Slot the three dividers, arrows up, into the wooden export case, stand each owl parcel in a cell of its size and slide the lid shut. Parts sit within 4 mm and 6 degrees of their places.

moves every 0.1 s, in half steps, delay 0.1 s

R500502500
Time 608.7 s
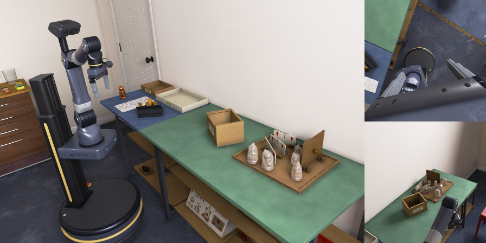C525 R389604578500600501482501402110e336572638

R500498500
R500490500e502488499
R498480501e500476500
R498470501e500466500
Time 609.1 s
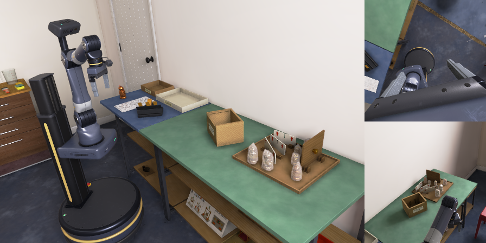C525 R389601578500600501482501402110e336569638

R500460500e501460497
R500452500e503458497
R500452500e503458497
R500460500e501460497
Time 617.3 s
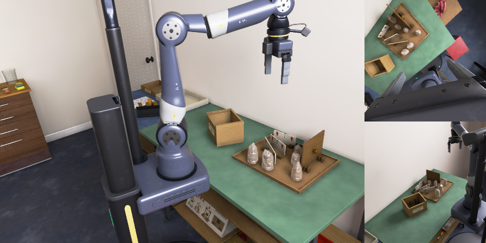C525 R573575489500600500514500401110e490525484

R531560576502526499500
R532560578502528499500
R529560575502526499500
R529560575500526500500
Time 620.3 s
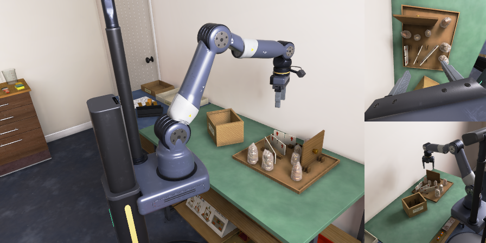C525 R597625545500600500448500415073e527542509

R529580549502520499460
R530582551502520499500
R529578549502520499500
R529576549502520499500
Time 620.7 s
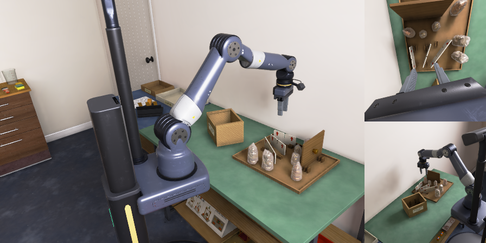C525 R604642556499600500435499424037e538555518

R528572545502520499500
R525568542500518500500
R519552531499512498500
R512534521501508497500
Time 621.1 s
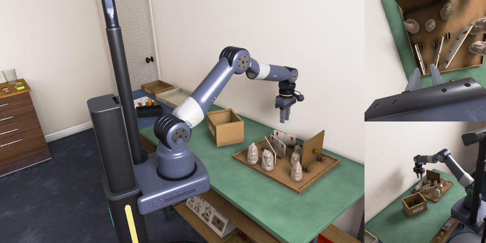C525 R610658566499600499425499434028e545568525

R505516509
hold
hold
hold
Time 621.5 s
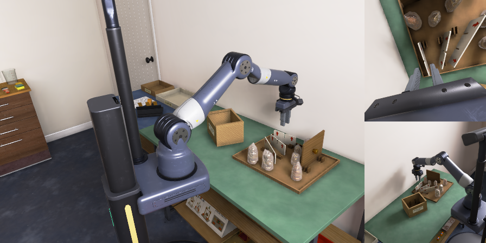C525 R611661569500600500424500436028e546570526

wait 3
R499514498
R499530498
R499544498
R502550499
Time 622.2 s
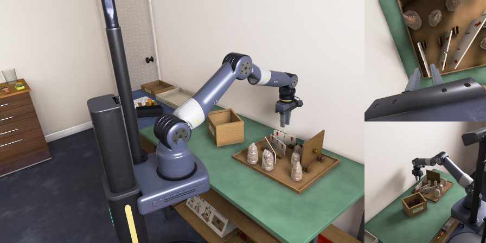C525 R611665569500600500424500436028e547573527

R502550499
R501548497
R499540498
R499530498500500500472
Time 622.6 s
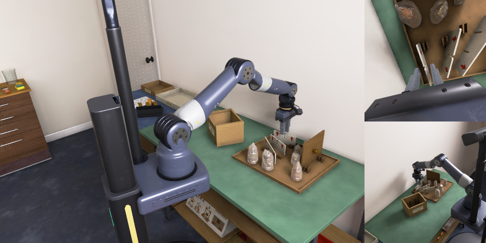C525 R612676569500600500423500436028e549578528

R499516498
R499508498
hold
hold
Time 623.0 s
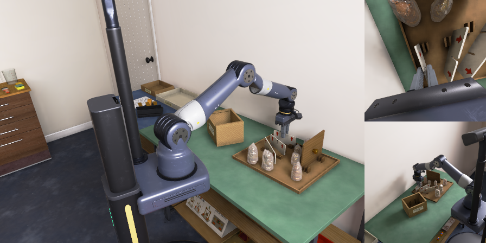C525 R612679569500600500423500436005e550580528

hold
R499480498500496500500
R499458498500492500500
R497432499500486500500
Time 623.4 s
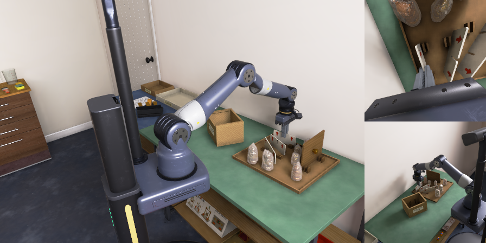C525 R612676569500600500425500434003e549577528

R496416500500482500500
R485406506500478500500
R472406511500476500500
R452420521500474500500
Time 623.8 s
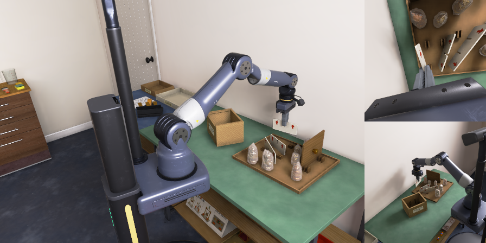C525 R610657570500600500435500424003e543566526

R436434529501472502500
R422454536498474501500
R413474540498476501500
R408490544500478500500
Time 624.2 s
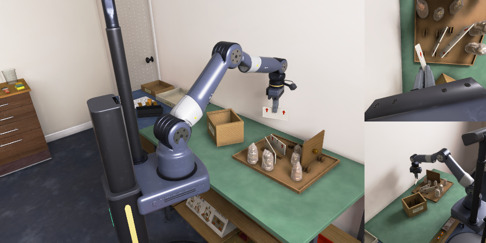C525 R595644577500600500452500412003e532556527

R408498544501478502500
R408500544501480502500
R405500543500480500500
R407500542502480499500
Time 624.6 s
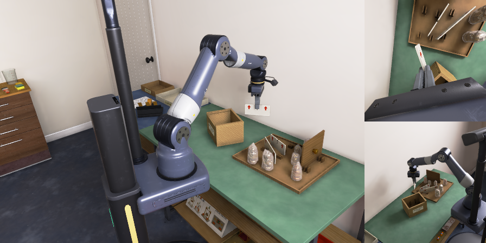C525 R575643587500600500467500406003e521550531

R408500544501480502500
R410500543501480502500
R409502541500480500500
R414500539500482500500
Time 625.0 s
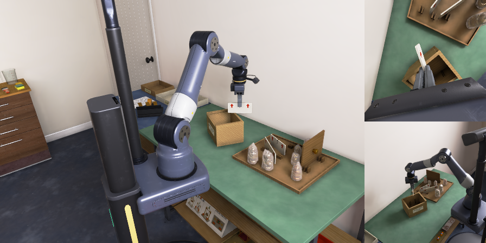C525 R554643597500600500482500402003e512547534

R420500537501482502500
R438500528501486502500
R461500515500492500500
R481500505
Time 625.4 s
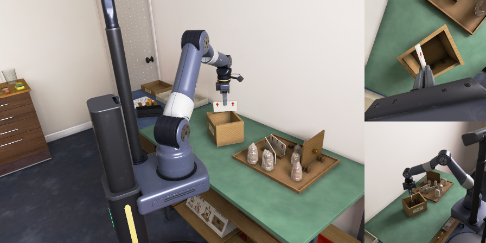C525 R539643604500600499494499400003e506547537

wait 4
R499502498
hold
hold
hold
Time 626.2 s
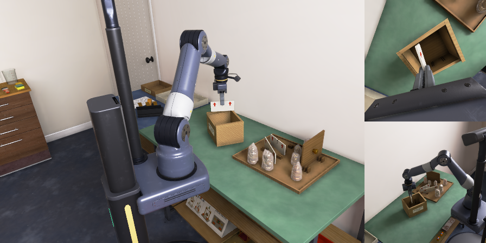C525 R538643605500600499494499400003e505547537

R502518493
R502538489502498499500
R500546489
R500546494500496500500
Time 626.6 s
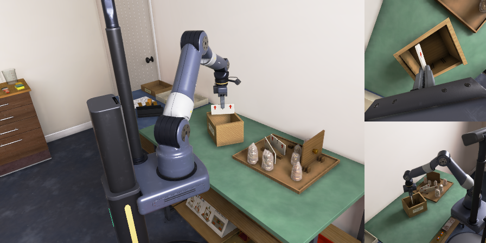C525 R538650603500600500495500400003e506548539

R499540496500484500500
R499534498500474500500
R499528498500472500500
R499526498500474500500
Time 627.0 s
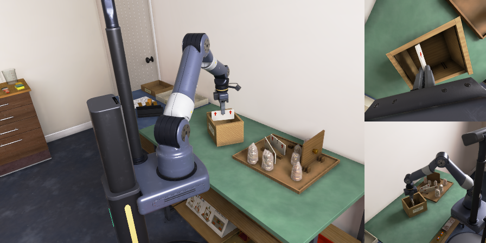C525 R538658603500600500511500401003e508551541

R499522498502482499500
R499518496502490499500
R499520496500496500500
R499524498
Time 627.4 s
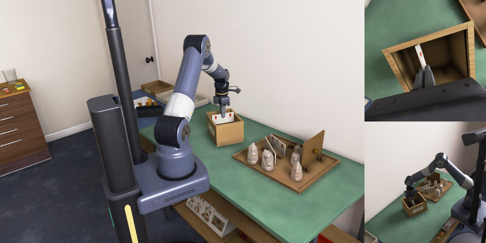C525 R538662603500600500521500402003e509553543

R499528498
R499530498
R499538498
R499542498
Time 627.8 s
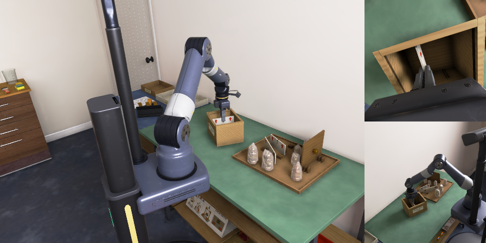C525 R538669603500600500521500402003e510556546

R499540498
R499536498
R499528498
R499518498
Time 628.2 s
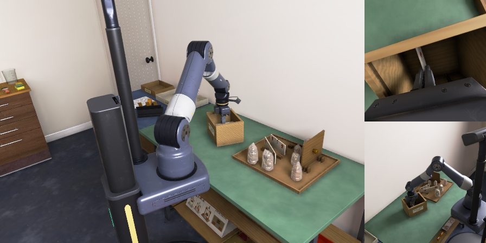C525 R538677603500600500521500402003e511560549

R499508498
hold
hold
R499502498500500500512
hold
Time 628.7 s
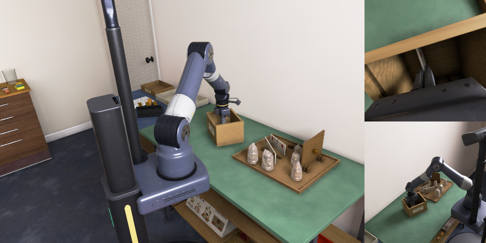C525 R538678603500600500520500402006e512561549

R499500498
R499496498
hold
hold
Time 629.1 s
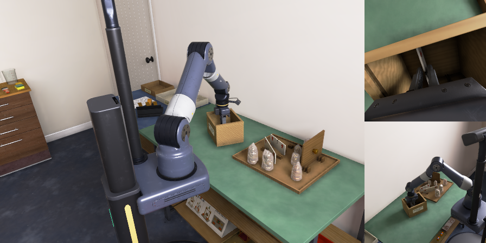C525 R538677603500600500520500402015e511561549

hold
R501480497
R501458497500502500500
R502440495500516500500
R507430491500530500500
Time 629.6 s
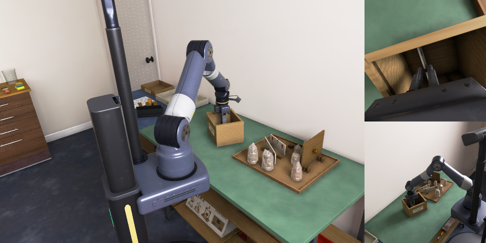C525 R538671603500600500518500402015e510556546

R515430483500536500500
R522438479500536500513
R530448473501538502500
R538456466501538502500
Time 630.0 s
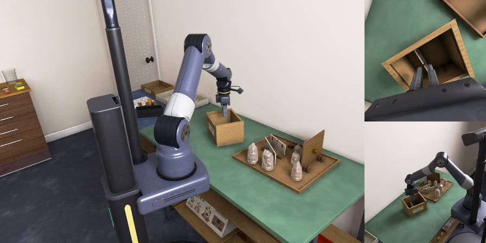C525 R542656600500600500491500400021e510549538

R548466458500538500500
R555478453500536500500
R564488448500536500500
R570496441500538500500
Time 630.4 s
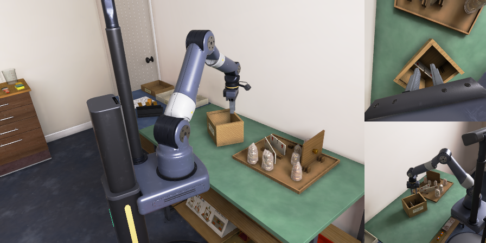C525 R553649591499600500463500407028e514546531

R573500438499538498500
R574500437499538498500
R576502436500536500500
R578504436500536500500
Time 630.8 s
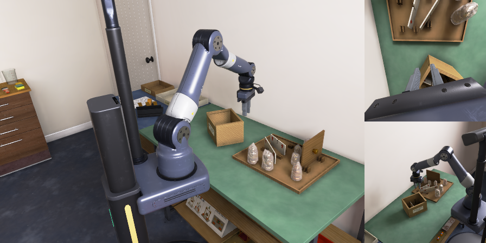C525 R570649578500600500438500422028e522546525

R578510436500536500500
R573518438500536500500
R568524442499538498500
R560530449499538498500
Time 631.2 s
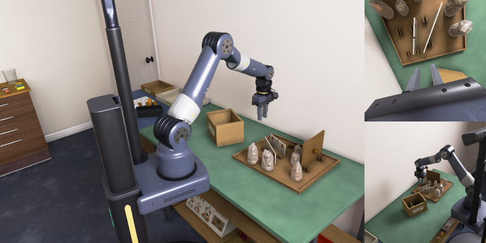C525 R586652565499600500419499442028e531550521

R554536456499536498500
R543540462500532500500
R529534474502526499500
R516524485501516497500
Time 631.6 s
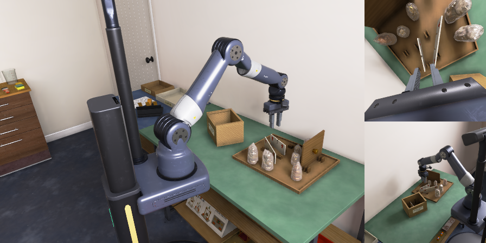C525 R598659556499600500406499465028e538556519

R505512492499508498500
R500504496
hold
hold
hold
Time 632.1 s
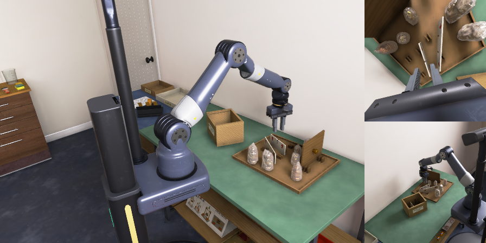C525 R599662555500600500404500470028e539556519

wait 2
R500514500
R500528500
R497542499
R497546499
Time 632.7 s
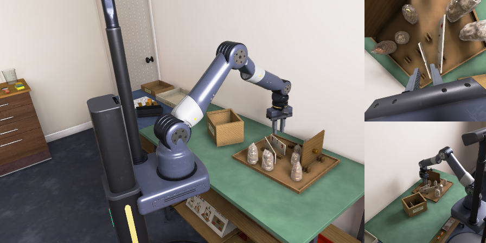C525 R599667555500600500404500470028e541559520

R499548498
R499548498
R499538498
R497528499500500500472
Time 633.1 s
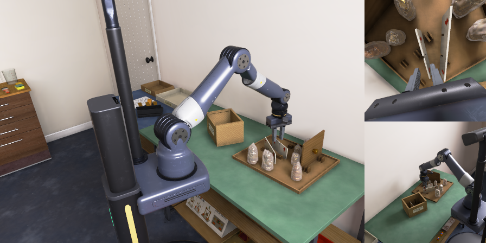C525 R599677555500600500404500470028e544564522

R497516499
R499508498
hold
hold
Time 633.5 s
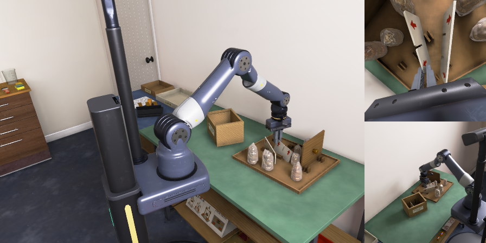C525 R598678555499600500404499470007e545565522

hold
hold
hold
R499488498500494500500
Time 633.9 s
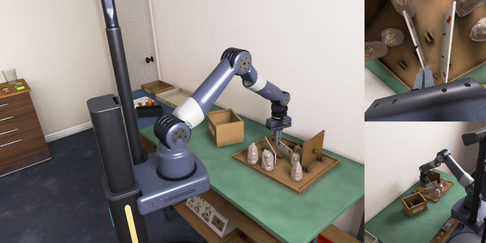C525 R599678555500600500404500470003e545565522

R499464498500486500500
R499432498500478500500
R497414499500472500500
R491410504500468500500
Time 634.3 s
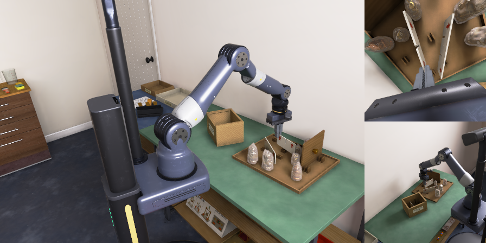C525 R599665555500600500410500456003e540558519

R481414507500466500500
R473424513500464500500
R463436521500464500500
R451452528500466500500
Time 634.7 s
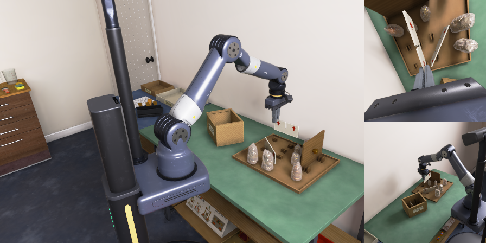C525 R593648558500600500426500433003e532549517

R440462534500464500500
R428476541500464500500
R419486546501466502500
R414494548501466502500
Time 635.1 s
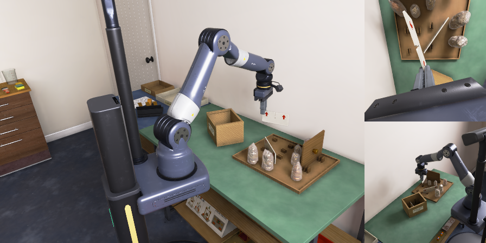C525 R578642567500600500446500416003e522543519

R412498551500466500500
R412502551500470500500
R412502551500474500500
R412504551500474500500
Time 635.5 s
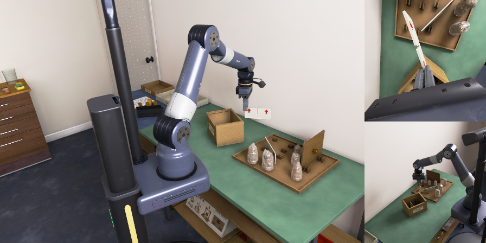C525 R559641579500600500468500405003e512540523

R415508547501474502500
R426512541501472502500
R444514532500470500500
R465514520500476500500
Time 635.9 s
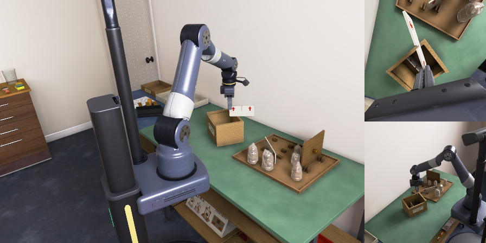C525 R543644589500600500489500401003e506540528

R484512508503484501500
R496506500
hold
hold
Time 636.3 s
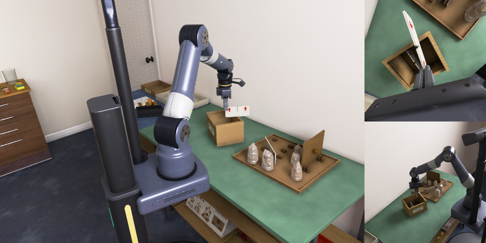C525 R541645590499600501496501400003e506540528

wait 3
R519500504500496500500
R540500510500490500500
R561500515500484500500
R578498519499480498500
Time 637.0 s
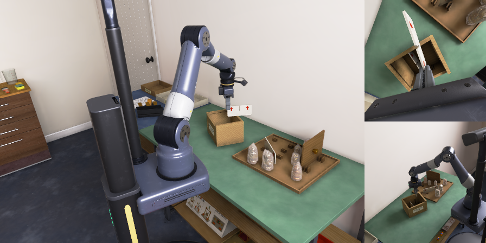C525 R547645592499600500501500400003e510544531

R588504522499478498500
R586514523499478498500
R567534517500484500500
R547556512502490499500
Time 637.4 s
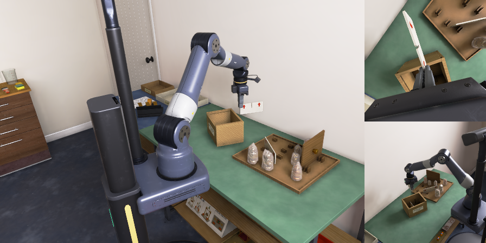C525 R565647597500600500517500401003e520554537

R526570505
R509574501
R499576498
R497576497
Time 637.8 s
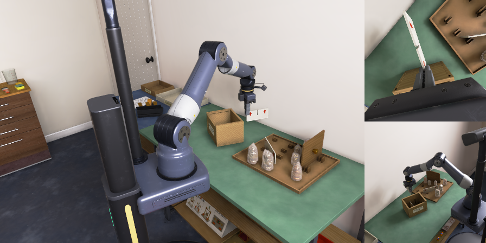C525 R570662598500600500520500402003e525562541

R497570499
R499564498
R499542498
R499524498
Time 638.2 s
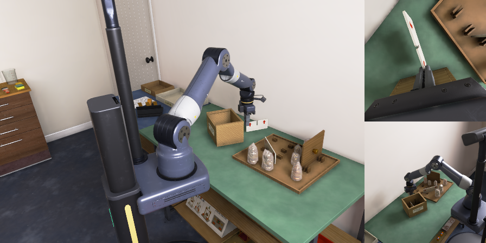C525 R570677598500600500520500402003e528569545

R499516498
R499514496500498500500
hold
hold
